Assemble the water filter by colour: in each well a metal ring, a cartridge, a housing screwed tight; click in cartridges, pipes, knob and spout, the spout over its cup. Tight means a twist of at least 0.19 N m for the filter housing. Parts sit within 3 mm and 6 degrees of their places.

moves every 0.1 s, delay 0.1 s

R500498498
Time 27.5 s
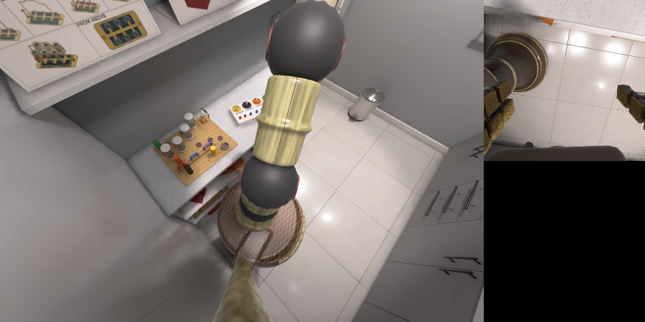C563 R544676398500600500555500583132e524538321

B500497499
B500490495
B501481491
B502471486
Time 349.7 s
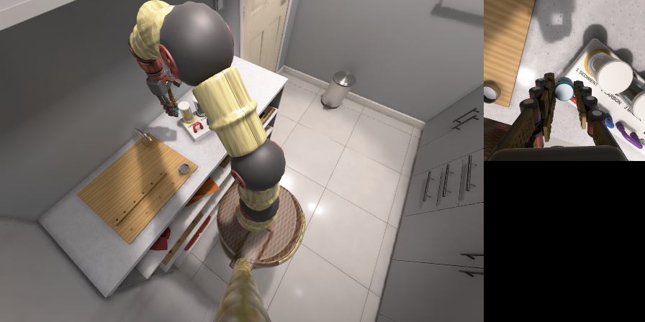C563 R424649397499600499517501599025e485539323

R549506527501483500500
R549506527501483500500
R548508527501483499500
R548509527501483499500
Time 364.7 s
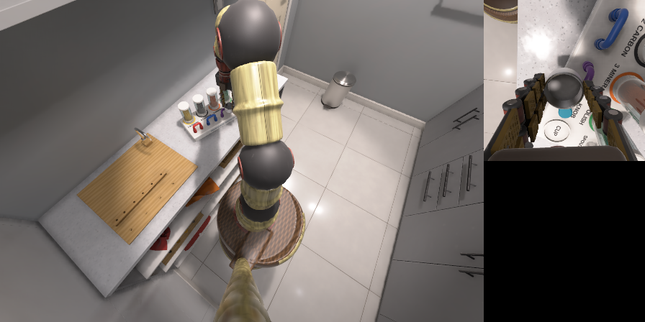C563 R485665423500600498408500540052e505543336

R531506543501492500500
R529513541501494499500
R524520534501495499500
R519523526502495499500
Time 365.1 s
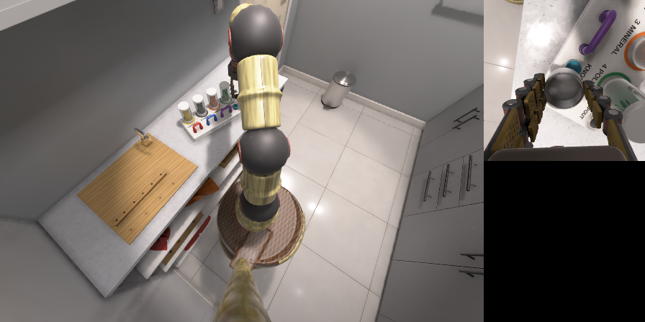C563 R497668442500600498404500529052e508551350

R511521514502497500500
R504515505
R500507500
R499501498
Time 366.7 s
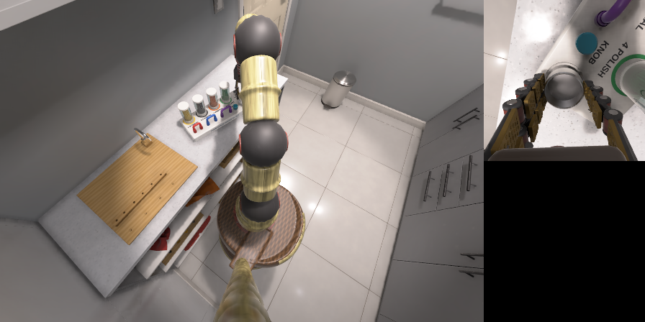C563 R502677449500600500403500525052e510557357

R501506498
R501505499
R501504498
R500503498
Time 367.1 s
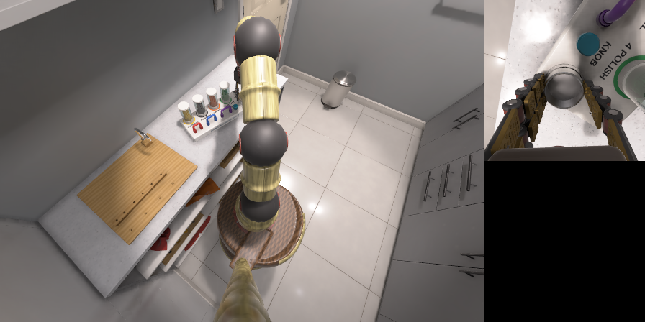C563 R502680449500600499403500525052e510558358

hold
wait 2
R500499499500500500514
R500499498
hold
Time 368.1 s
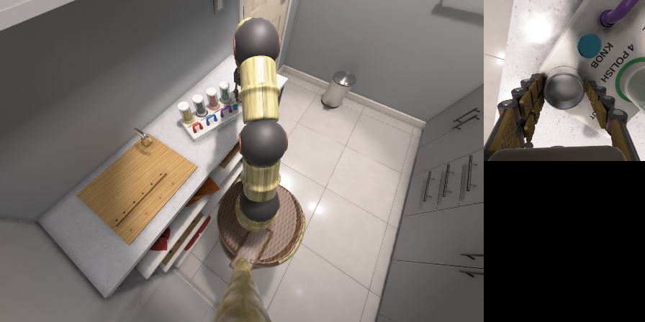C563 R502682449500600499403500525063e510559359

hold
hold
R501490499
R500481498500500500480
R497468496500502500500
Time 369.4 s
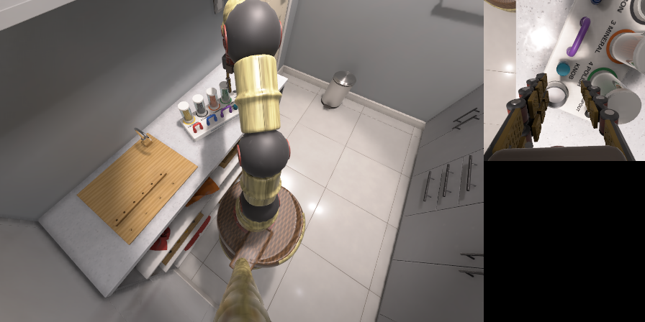C563 R490656438500600499410501543046e506546344

R477491477500517500500
R472490472500519500500
R469491470499520501500
R467493469499520501500
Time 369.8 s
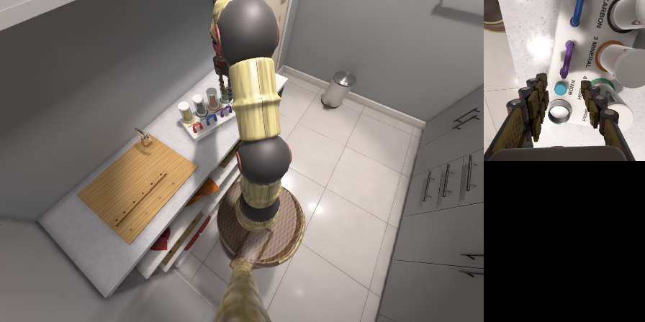C563 R480653429500600499423501564046e504542337

R466493469499520501500
R466493468499520500500
R466493467499520500500
R466493467499520501500
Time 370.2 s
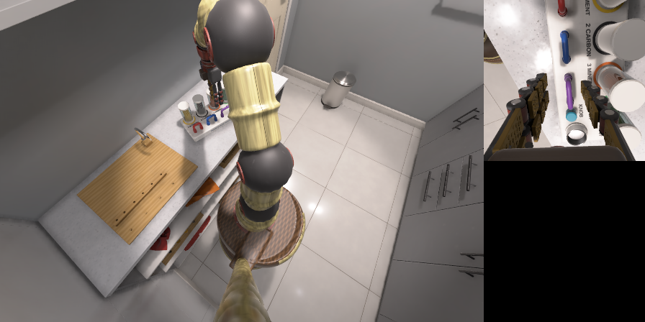C563 R466651416500600498445501584046e501539329

R466493468499520501500
R467493468499519501500
R466493468500519501500
R466493468500520501500
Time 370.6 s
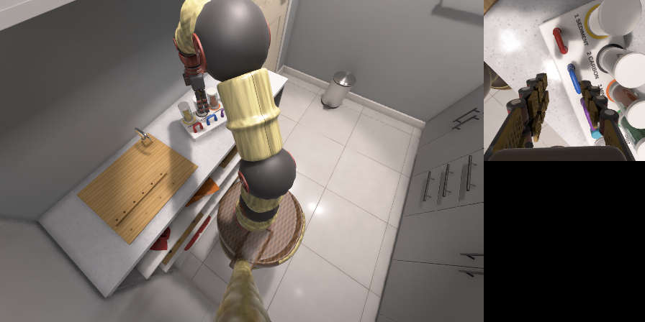C563 R452649403498600498471501596046e498536321

R466493468499520501500
R466494468499520501500
R466494469499520501500
R466493470499520501500
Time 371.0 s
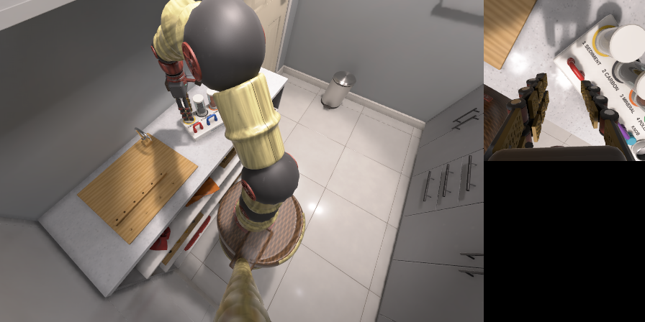C563 R438647390497600499500501600046e496534315

R465493472499520501500
R464493476500520501500
R462493480500520501500
R461493485499520502500
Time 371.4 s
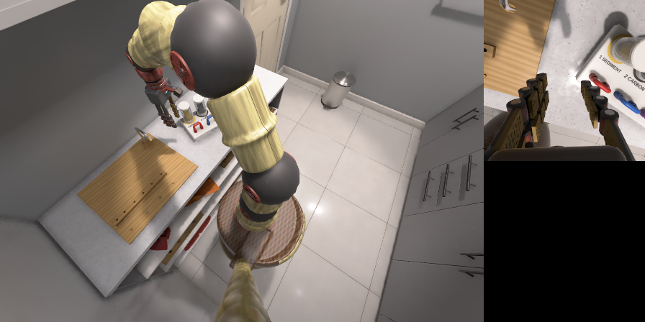C563 R423645379497600500528501596046e493534311

R460494489499520502500
R460494494500520501500
R459493497500520501500
R457493500500519501500
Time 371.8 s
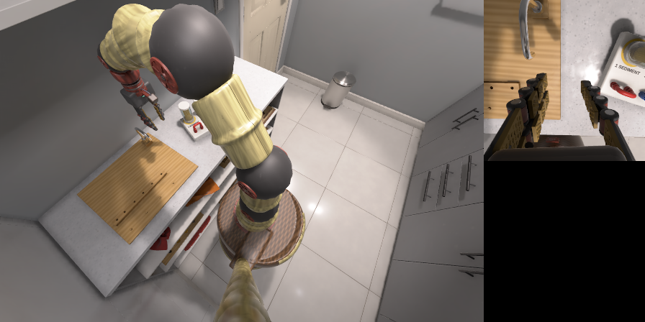C563 R406643375496600501554501584046e486536312

R456493503500519502500
R457494505500520501500
R460495506500520501500
R467496505500518501500
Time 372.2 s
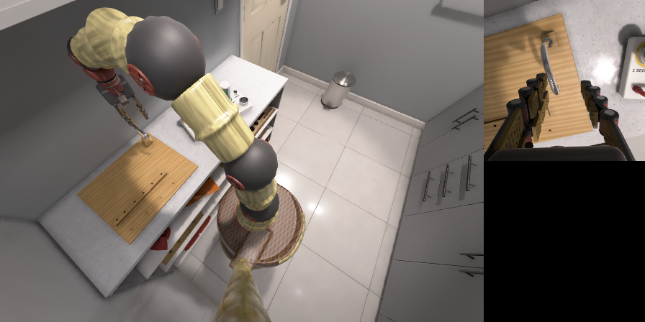C563 R387640376496600502576502565046e475540316

R475498503500515502500
R482499503501510502500
R486502502501505501500
R490507501
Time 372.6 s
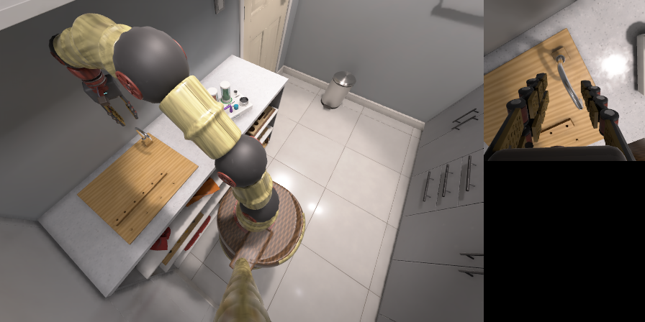C563 R377640378495600503587502550046e467545319

R494510501
R499507501
hold
hold
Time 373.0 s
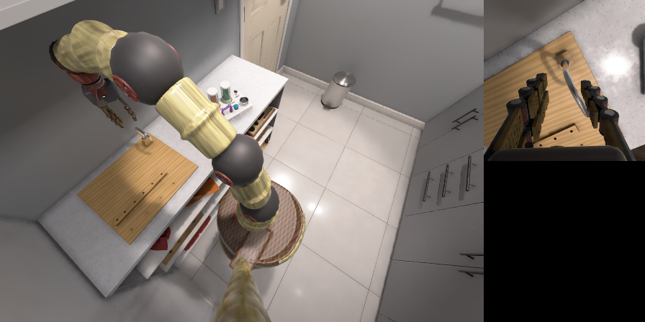C563 R375644378496600503587502549046e464547321

hold
hold
hold
R502499501
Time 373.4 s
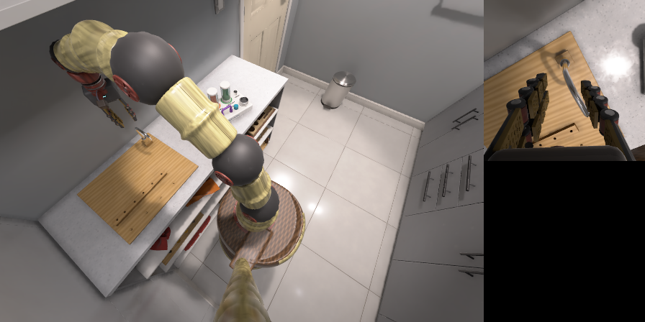C563 R374644378495600503587502549046e464547321

R502499502
hold
R502498501
hold
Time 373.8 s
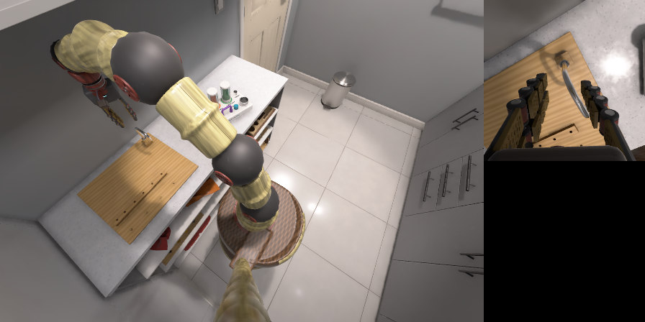C563 R375644378495600503587502549046e464547321

hold
R502504501500500501500
R501511501
R501522502
R500530502
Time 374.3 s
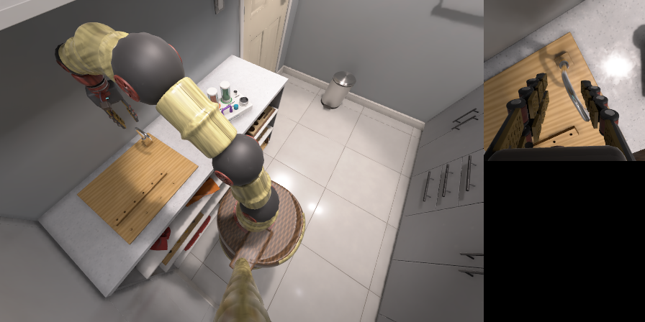C563 R375647379495600503587503549046e463547321

R500539502
R499544502
R499546501
R499544501
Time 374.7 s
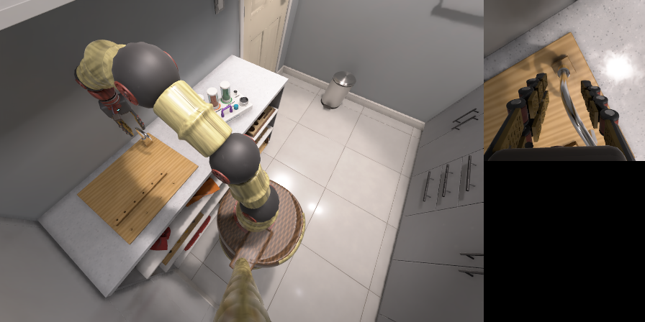C563 R374664380495600503587503549046e459552324

R500537501
R500529501500500501466
R501520501
R501512501
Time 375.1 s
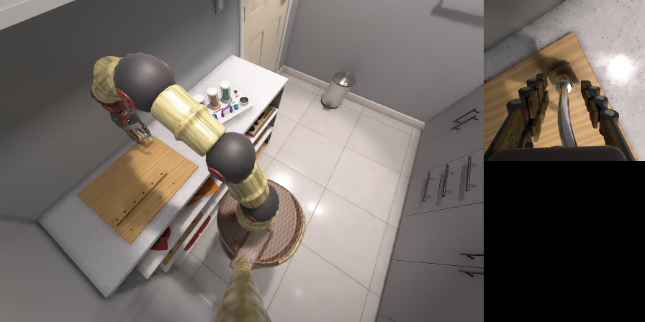C563 R373680380495600503587503549046e455559327

R501504500
hold
hold
hold
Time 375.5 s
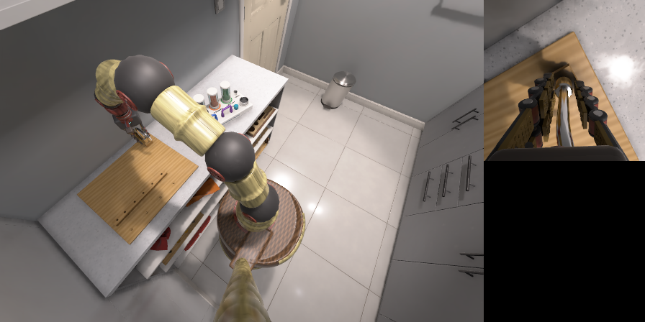C563 R373682380494600503587503549023e454560328

hold
hold
R502495500
R502490500
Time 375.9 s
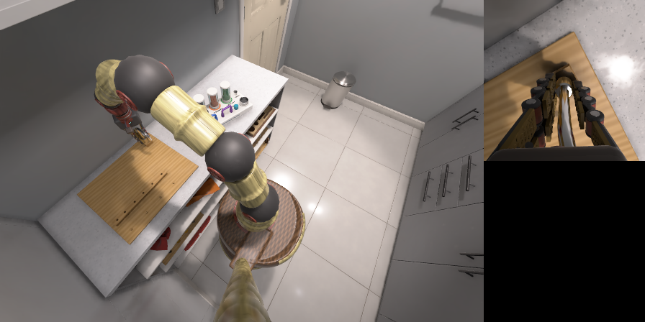C563 R373682380494600503587503549022e454560328

R502483500
R502480500
R502482500
R502487500
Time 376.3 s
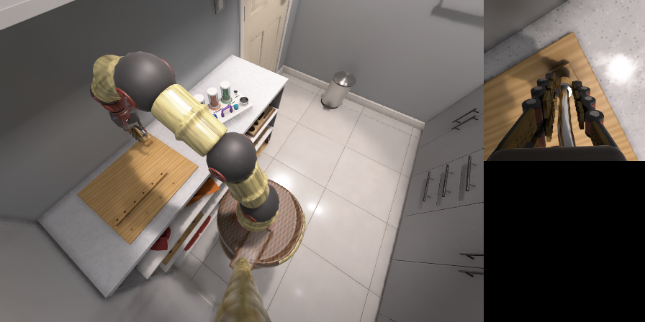C563 R373676380494600503587504549022e456558327

hold
R501497500
hold
hold
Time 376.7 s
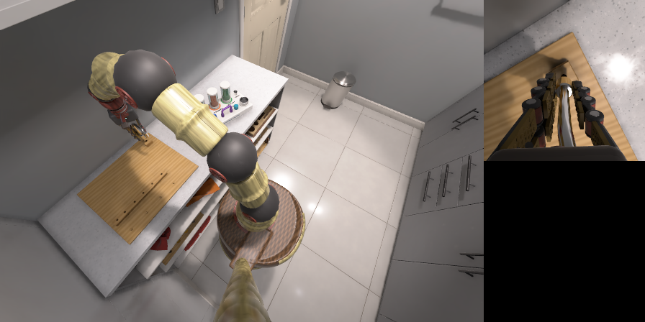C563 R373674380494600503587503549022e456557326

hold
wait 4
R505492502
R509485505
R517477512500501500500
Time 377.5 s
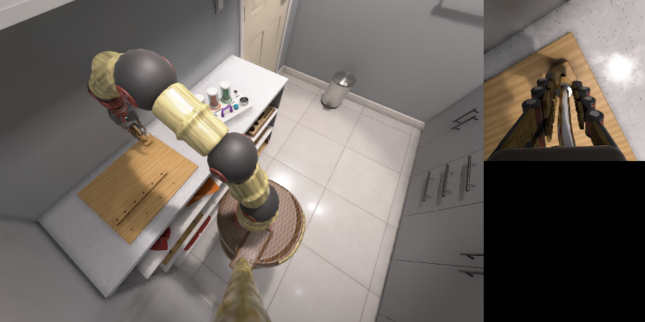C563 R375673380494600503587503549022e457556326

R526473518
R535471525499502499500
R540472528499503499500
R541472530500504499500
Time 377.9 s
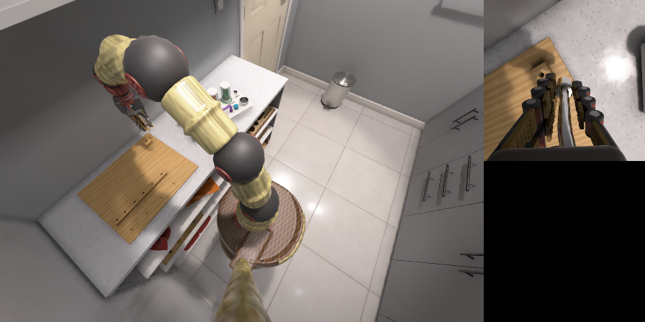C563 R385663388495600503588504547022e464551327

R541472530500503499500
R541472530500503499500
R541474530500503499500
R542476531500503498500
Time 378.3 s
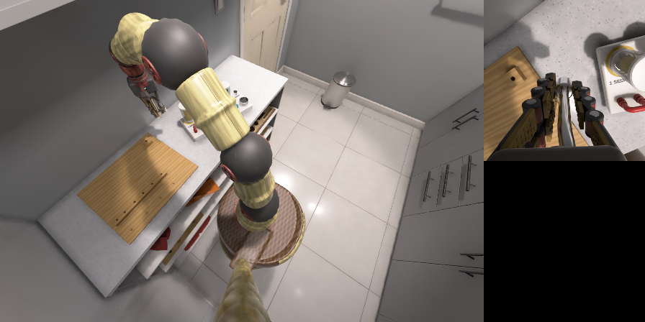C563 R402652401495600503590504543022e474546329

R543479531500503498500
R544482532500503499500
R545486532500503499500
R546490533500504499500
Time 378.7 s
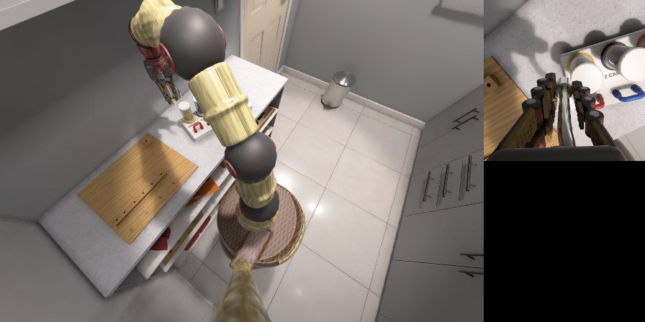C563 R419644414496600502592503539022e481544332

R545493533500504499500
R545496533500503499500
R545497532500503498500
R546498532500504498500
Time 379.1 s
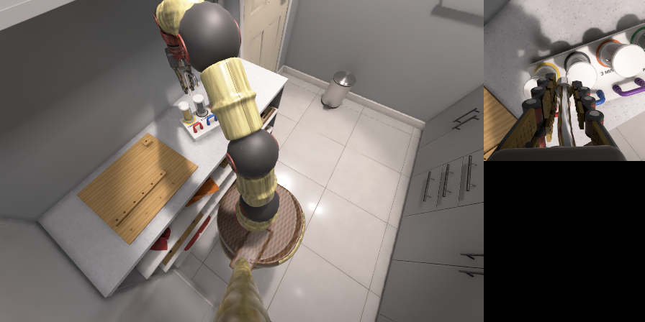C563 R438642429497600502594502535022e488544337

R545498532501504499500
R546499532500503499500
R546498532500503499500
R545498532500503499500
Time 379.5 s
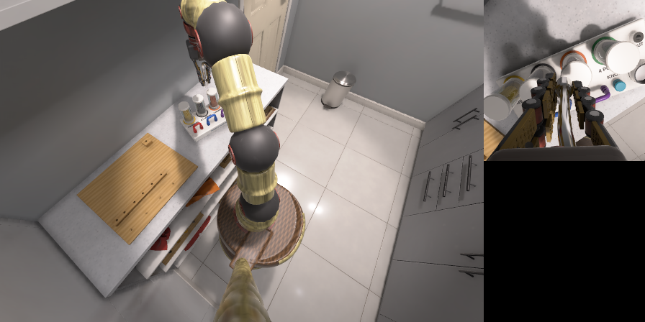C563 R456642443498600501595502530022e493547345

R545498532501503499500
R545498532501504499500
R545498531500504499500
R543500530500503499500
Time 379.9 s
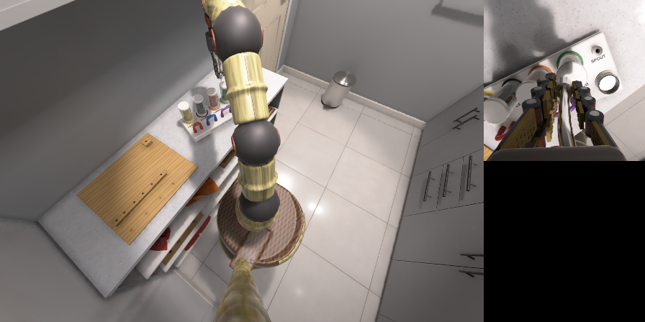C563 R475642457499600501597501525022e499552354

R538504527500503499500
R528508519
R517515510501501499500
R507524503
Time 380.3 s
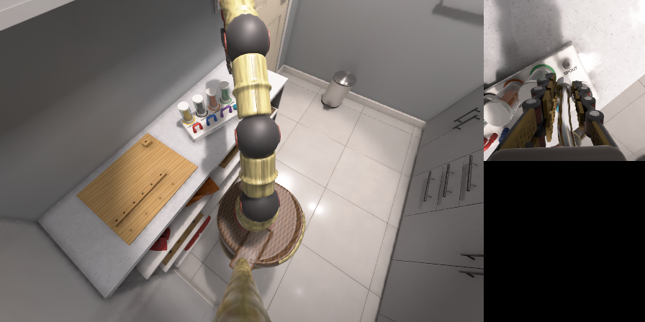C563 R489646467499600500598501522022e504559363

R501534499
R499540498
R500539499
R501529498
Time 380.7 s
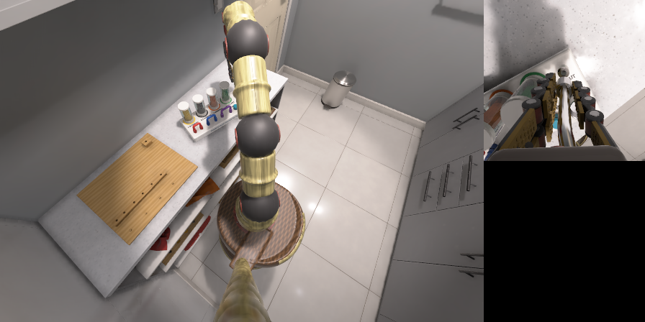C563 R490661468500600500598500521022e504563366

R501517498
R500506498
hold
hold
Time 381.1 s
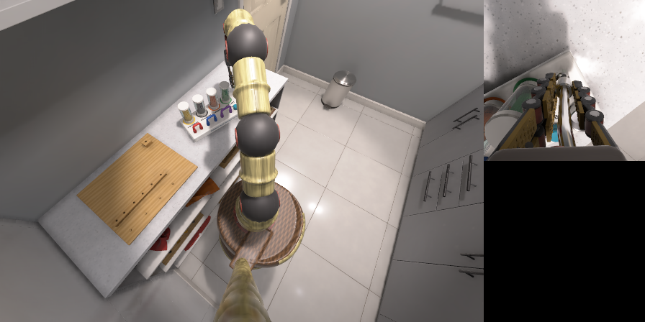C563 R490668468500600501598500521022e504566368

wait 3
R500497497
R499497497
hold
R500498498
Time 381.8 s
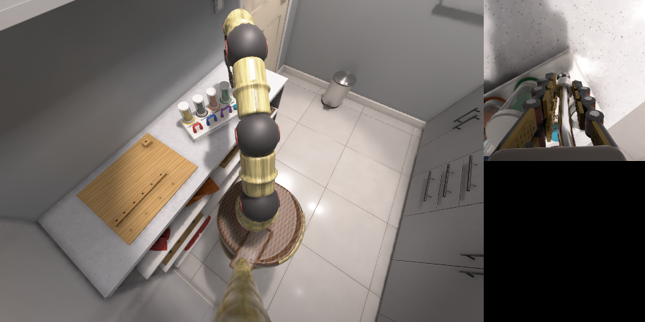C563 R489668467500600501598500521022e504565367

hold
hold
R500501498
R500505497
R500507497
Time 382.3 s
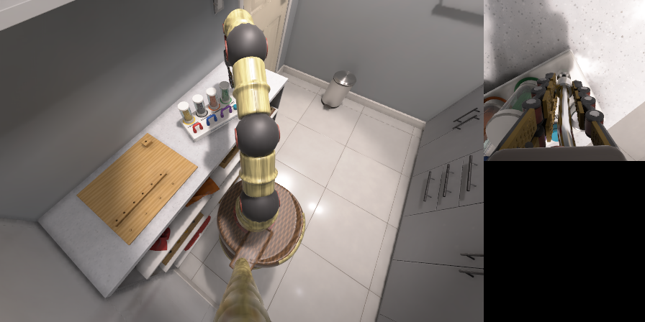C563 R489668467500600501598500521022e504565368

R501505498500501499500
R501503498
R500503498500500500500
hold
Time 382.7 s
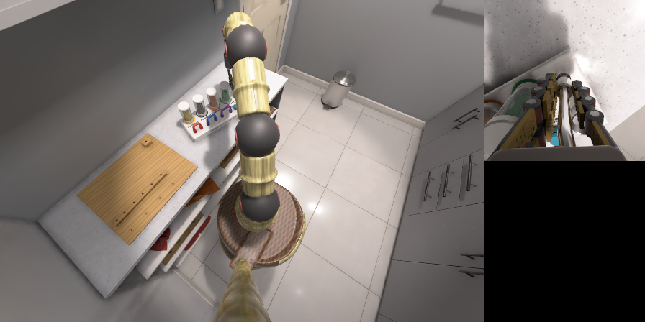C563 R489671467501600501598499521022e504566368

hold
hold
R501501499
R501505499
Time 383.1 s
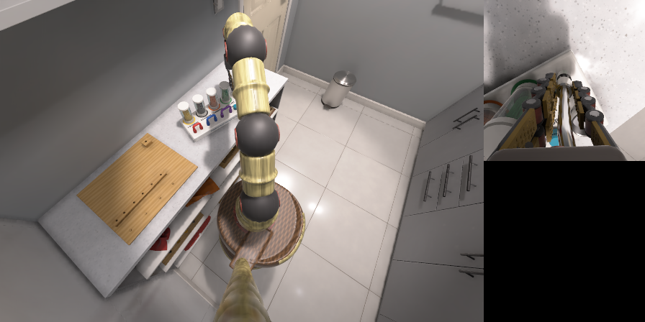C563 R489672467500600501598499521022e504567368

R500507499
R500507498
R500507498
R501509498
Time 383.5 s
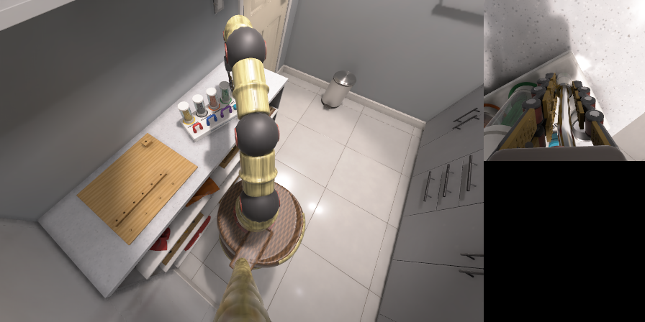C563 R489675467500600501598499521022e504568369

R501512498
R501515498
hold
hold
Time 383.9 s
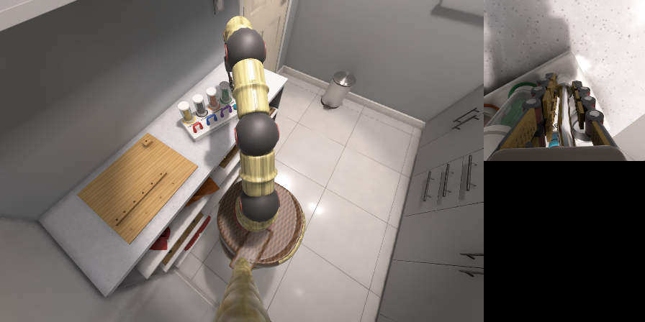C563 R489675469500600501598500521022e503569372

R500509498
R500505498
R501500498
R501496498
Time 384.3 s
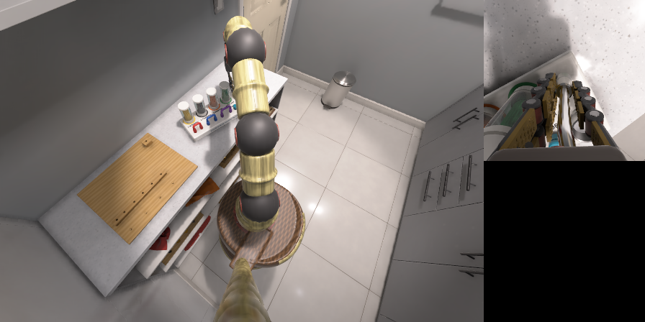C563 R489675468500600501598500521022e503569371

hold
R501495498
hold
hold
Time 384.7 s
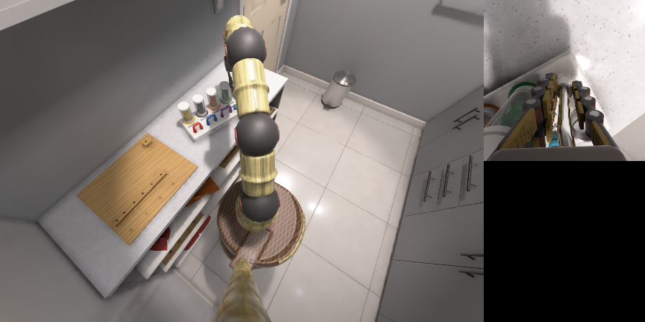C563 R489675467500600500598500521022e504568369

R501497498500500500514
R501499499
hold
hold
R500499498
